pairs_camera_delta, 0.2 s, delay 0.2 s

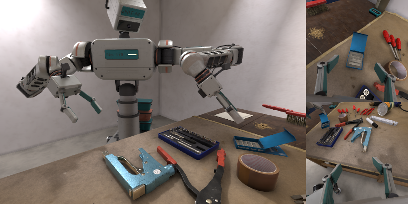R -249 44 585, 66 73 -18, -47 21 -86, 100. L 316 48 588, 64 77 -5, -33 22 -92, 114. Camera 306, 0 -97 -24

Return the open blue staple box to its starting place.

R: position x=+0 y=+0 z=+0 rotation rx=+0.0 ry=+0.1 rz=+0.0 | L: position x=-16 y=-27 z=-2 rotation rx=+0.3 ry=-0.1 rz=-0.1
